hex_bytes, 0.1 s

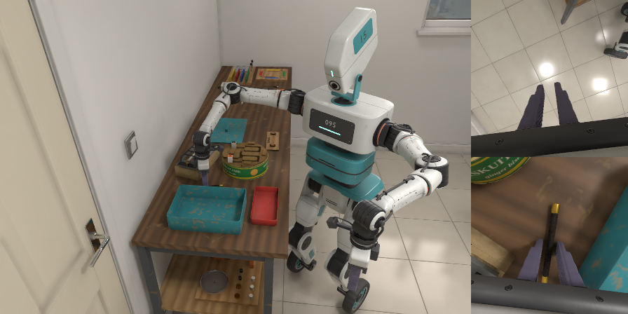R -173 1011 1312, 0 100 0, 11 0 -99, 27. L 312 866 654, 0 100 0, 39 0 92, 21. Base. Camera 1025, -2 54 84, 100 3 0

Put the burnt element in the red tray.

800800800800800800D7C800800800800800800D5F800800800
